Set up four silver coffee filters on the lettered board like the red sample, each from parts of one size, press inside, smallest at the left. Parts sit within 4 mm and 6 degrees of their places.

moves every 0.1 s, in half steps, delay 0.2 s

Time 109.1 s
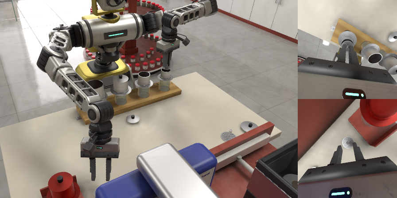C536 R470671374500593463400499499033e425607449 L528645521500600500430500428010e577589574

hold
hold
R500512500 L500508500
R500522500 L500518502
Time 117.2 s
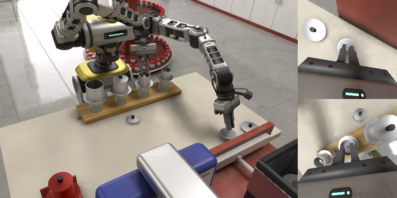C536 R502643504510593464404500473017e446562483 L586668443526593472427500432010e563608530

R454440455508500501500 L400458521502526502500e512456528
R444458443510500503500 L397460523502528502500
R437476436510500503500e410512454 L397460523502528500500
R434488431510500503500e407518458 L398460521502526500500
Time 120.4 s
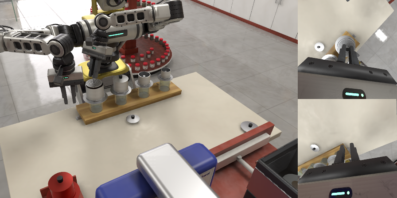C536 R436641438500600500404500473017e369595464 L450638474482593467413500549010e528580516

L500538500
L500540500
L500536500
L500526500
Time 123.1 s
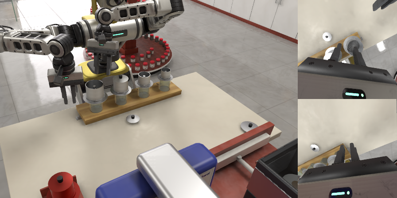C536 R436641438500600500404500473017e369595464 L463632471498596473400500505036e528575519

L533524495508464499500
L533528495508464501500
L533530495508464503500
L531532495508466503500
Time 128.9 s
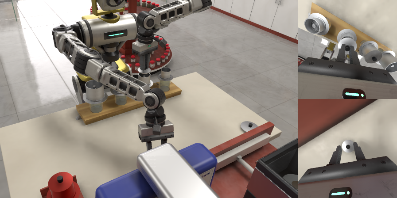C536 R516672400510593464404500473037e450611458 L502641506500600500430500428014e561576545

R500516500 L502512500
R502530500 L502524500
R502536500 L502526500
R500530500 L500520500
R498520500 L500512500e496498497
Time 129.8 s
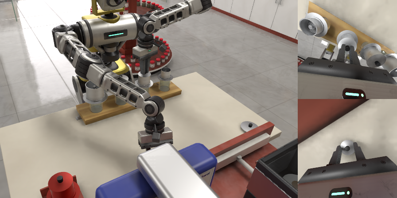C536 R516680400510593464404500473037e451616459 L502647506500600500430500428014e561577544

hold
hold
hold
L500498500
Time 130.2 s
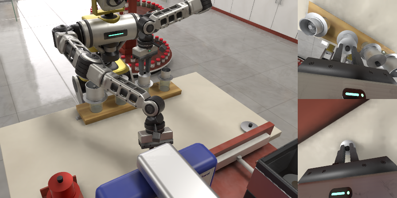C536 R516680400510593464404500473014e451615459 L502647506500600500430500428028e561577544

L500482500
R500498500 L504466499
R499486504500498500500 L526464490498500498500
R502468510500496500500 L550472479497500495509
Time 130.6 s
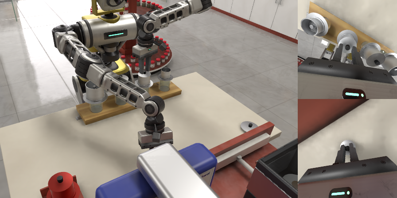C536 R516679400510593464404500473014e451615459 L503642505500600500430500428028e562576545

R506452529500490500500 L574490469495500493500
R506446552500484500500 L591508461493500493500e528520531
R506444570500478500500 L599518460491500493500e527522533
R510444582500474500500 L599522460491500491500
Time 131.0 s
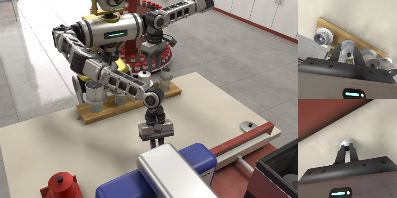C536 R517669408513593465407500464014e445607456 L520641498504600495430500428037e567579552

R510448591502472500500 L597524460491500491500
R510452593502472500500e475450502 L597526460491500491500
R510456595502470500500 L595528460491500491500
R512460597502470500500 L595528460491500491500
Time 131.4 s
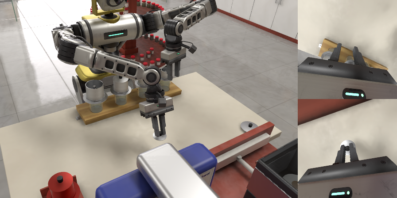C536 R519657428521592468416500445014e438595455 L542646489511599489430500428037e572585557

R512464597502470502500 L595528460491500491500
R511466599500470502500 L595528460491500491500
R513470601500470500500 L595530460491500491500e506518499
R511472601502468500500 L595532458491500491500e503518492
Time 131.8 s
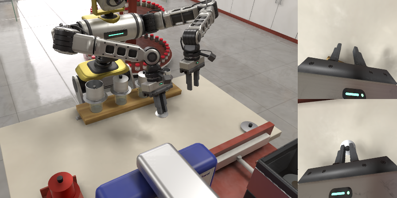C536 R521650447526593473429499430014e436588457 L560652482516597484430500428037e575591558

R511474603502468500500 L593532458491502491500e503522490
R511478603500468500500 L593530460491502491500
R511480603500468500500 L593530460491500491500
R511482603502468500500 L593532458491500493500
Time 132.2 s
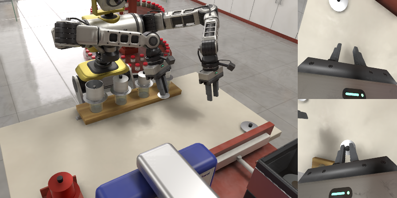C536 R524644472533593481451499413014e438584459 L584660472523595478430500429037e576596556

R513484603502468500500e527482522 L593532458489500492500
R511488603500468500500 L591532457489500490500
R510494605500468500500 L587530461491500491500
R510498605502468500500 L579528461491500493500
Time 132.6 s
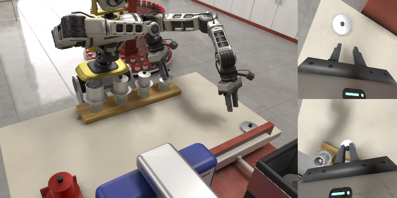C536 R526641495536593490473499404014e444580464 L605667464529592472430500428037e575603550

R509502599502470500500 L566522468493500493500
R508506590500472500500 L548516475495500495500
R507510574500478500500 L525508484
R504512555500484500500
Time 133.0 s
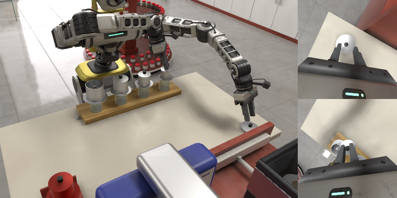C536 R528641514537593497493500400014e453580470 L617671458532590469430500428037e571610541

R502508529500490498500 L500498498498500498500
R501502508 L498498498
R500500500502500500500
hold
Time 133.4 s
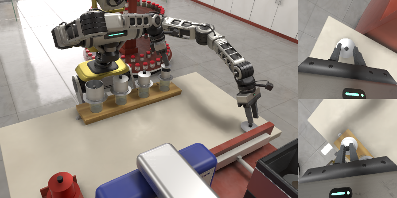C536 R529643522538593500501500400014e456581473 L618671458532589468430500428037e571611540

R500502498 L500502500
R500510500 L500516500
R500520500 L500532500
R500524500 L500538500
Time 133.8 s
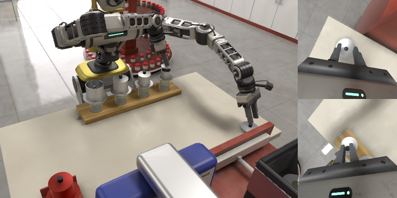C536 R529644522537593501501500400014e456581472 L618673458533589468430500428037e571612540

R500520500 L500532500
R500512500 L500520500
R500506500 L500510500
hold
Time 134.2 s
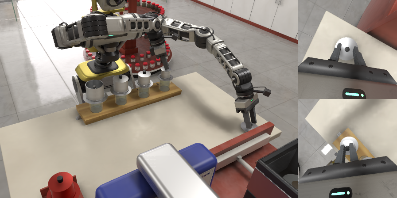C536 R529648522537593501501500400014e457583472 L618679458533589469430500428037e571615539

hold
R500502500500500500514 L500500500500500500463
hold
hold
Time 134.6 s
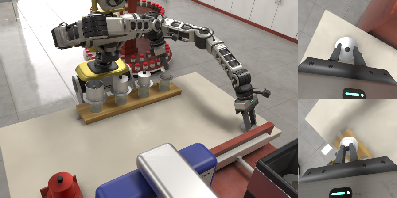C536 R529648522538593501501500400022e457583472 L618680458533589468430500428029e571615539

hold
R502496500 L500500500
R502484500 L496486499500502500500
R496470497e489480504 L488466500500504500500
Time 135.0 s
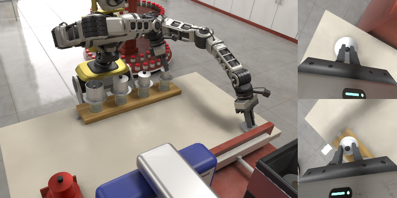C536 R529648522537593501501500400028e457583472 L618680458533589468430500428014e571615539

R481460481500508502500e474474496 L467448503500508500500
R463460464499516504500 L445440506500512500500
R447468449499522506500 L424438507500516500500
R436478442501526508540 L412440507502520502500e509448536
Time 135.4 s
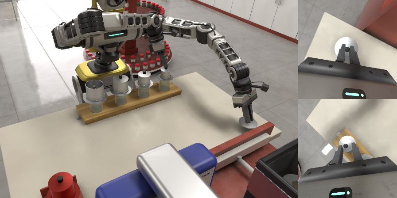C536 R525640518536593498495500400028e452578471 L611670458531589466426500433014e573608545

R431484437503528509540 L404446508502522502500
R429490435502528510540 L400452509500522502500
R429496435500528510523e431492475 L398456509500522500500
R431498435501528508500e428494479 L396458508502524500500
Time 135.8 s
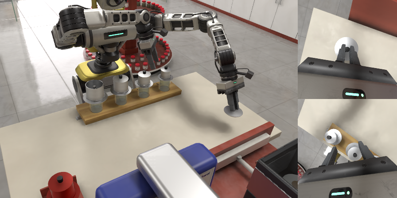C536 R508636502528596492472500404089e437576464 L587656460524589461415500447014e575598552

R429500435503528509500e426502479 L394462508502524502500
R429502435503528509500e426506481 L392466508500524502500
R431504437505530509500e425510485 L392468508500524500500
R431504437505528509500e425514489 L392470508500524500500
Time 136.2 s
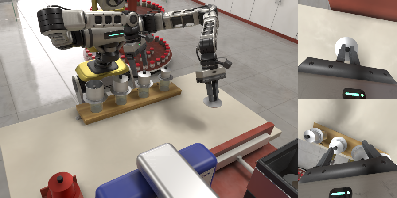C536 R494637490522597489455500411089e420576459 L567649462518589458408500461014e574592555

R431504437505528509500e425518491 L392472508500526502500
R430506439505528507500e426520495 L389474509502526502500
R430506439503528507500e428522497 L391476510502524500500
R429506437505528507500e429524501 L389478509500524500500
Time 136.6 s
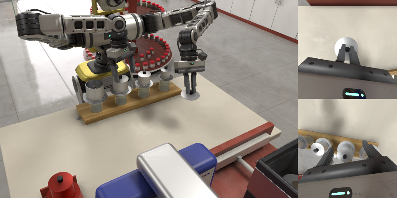C536 R479638476514598489436501423089e403580457 L543642464509589456402500479014e571587552

R431506437505528507500e430526506 L389480509500526500500
R431506437505530507500e436526508 L389482511500526500500
R431506437505530507500e440528511 L389484511500524502500
R430506439507528505500e443528514 L389486511500524502500
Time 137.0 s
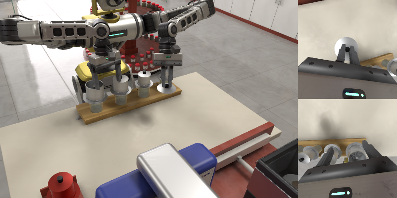C536 R461639460506599492419500441089e387586458 L515637467500589455400500500014e565582545

R432506439507528505500 L389488511500526500500
R432506439505528505500 L389490511500526500500
R436506444505526505500 L389494511500526500500
R441504447506524503500 L389494511500526502500
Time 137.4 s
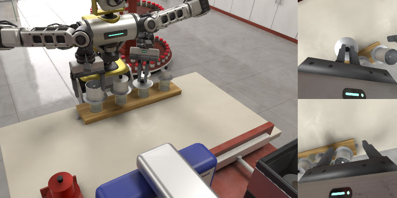C536 R448640448502600496409500458089e375593461 L494635469493589455401500517014e556578536

R452502456506520503500 L389498511500524502500
R462500468504516503500 L389502511500524500500e434490458
R480500483 L395506510500524500500e431492461
R495500495500502500500 L403508510500522500500
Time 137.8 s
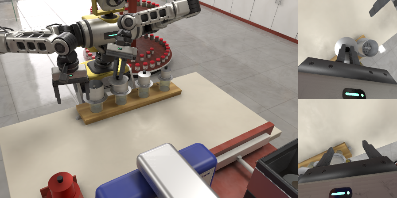C536 R436641438500600500404500473089e370597463 L466635472483589458407500538014e542576525

L422508508500518502500
L442508507500514502500
R500500500 L469506503
hold
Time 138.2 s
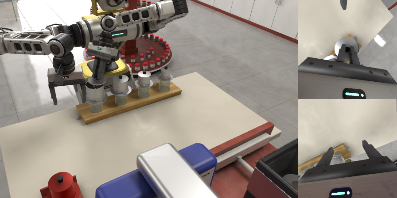C536 R436641438500600500404500473089e369597463 L451637474478589460412500548014e531577519

L500500500
hold
L500502500
L502510500
L502520502
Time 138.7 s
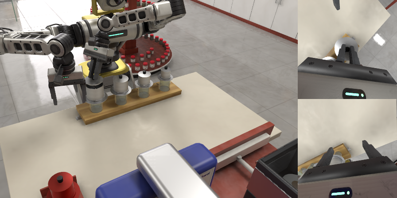C536 R436641438500600500404500473089e369597464 L450637474478589460413500549014e530577519

L502524502
L500520500
L500512500
L500506500500500500514
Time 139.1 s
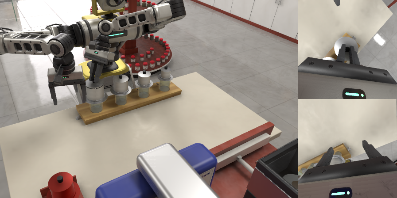C536 R436641438500600500404500473089e369597464 L450642474478589460413500549014e530579518

hold
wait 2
L500498500
L502484500
L508466503500498500500
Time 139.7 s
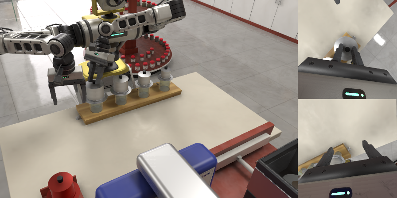C536 R436641438500600500404500473089e369597464 L450642474478589460413500549028e530579517

L531458511502490498500
L558458519507482497540
L581464527509476497540e548474542
L592472530511472496540e555474551
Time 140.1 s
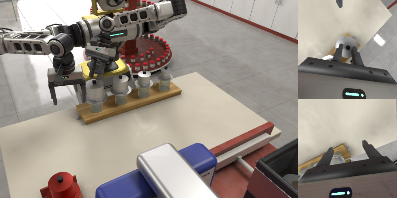C536 R436641438500600500404500473089e369597464 L457634476482590461409500542028e535575522

L598482533511470496533
L600488535511470496500
L602490536512468498500
L602494536512468498500
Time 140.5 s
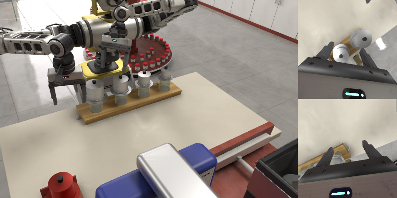C536 R436641438500600500404500473089e369597464 L478629483492593465402500521090e548572533

L600498535512468498500e553504561
L600500535512468500500e551506564
L600502535512468500500e549514564
L601504538512468500500e547520564
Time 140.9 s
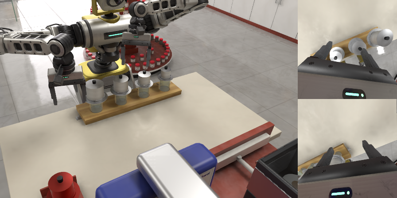C536 R436641438500600500404500473089e369597464 L498628490499596471400500500090e560573547

L600506535512470500500e543524563
L598508535512470502500e537526562
L598510537512468502500e535530564
L598512537512468502500e531532563
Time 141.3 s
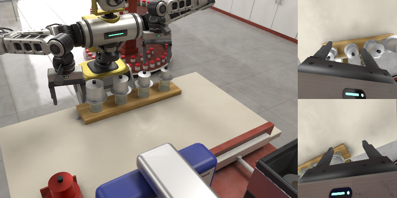C536 R436641438500600500404500473089e369597464 L523629499504598481403499474090e570578561

L598516535512470504500e525534560
L596518535512470504500
L594520535510468503500
L594522535509470505500
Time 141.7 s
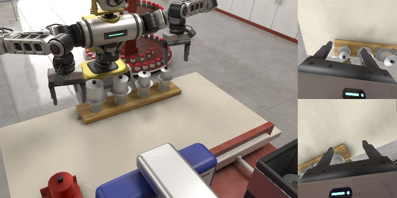C536 R436641438500600500404500473089e369597464 L544633507504599491412500452090e576586575

L588526534509472505500
L579526528508474503500
L563524524506478503500e504518529
L548520517504484503500
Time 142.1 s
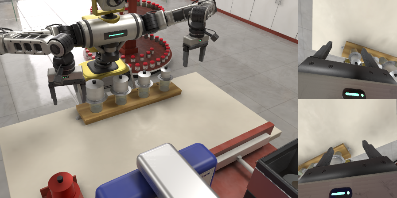C536 R436641438500600500404500473089e369597464 L561637514502600497424500436090e579595585

L525510508
L508504503
hold
hold
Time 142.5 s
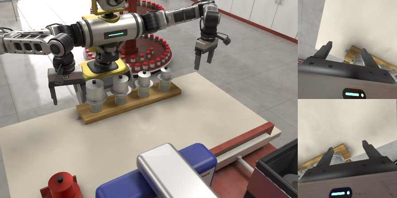C536 R436641438500600500404500473089e369597464 L570641517500600500430500429090e579596588

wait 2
L500500498
hold
L498500498
hold
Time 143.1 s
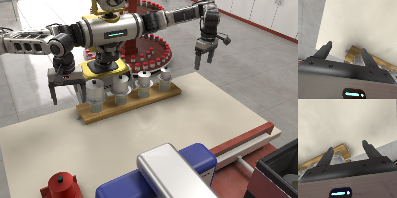C536 R436641438500600500404500473089e369597464 L570641517500600500430500429090e579596588

hold
hold
hold
hold
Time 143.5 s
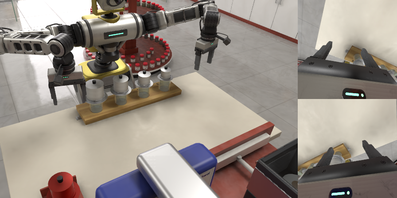C536 R436641438500600500404500473089e369597464 L570641517500600500430500429090e579596587

hold
hold
hold
hold
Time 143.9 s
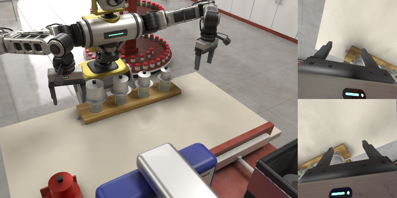C536 R436641438500600500404500473089e369597464 L570641517500600500430500429090e579596587

hold
hold
hold
hold
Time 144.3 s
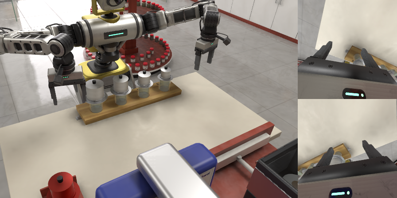C536 R436641438500600500404500473089e369597464 L570641517500600500430500429090e579596587

done
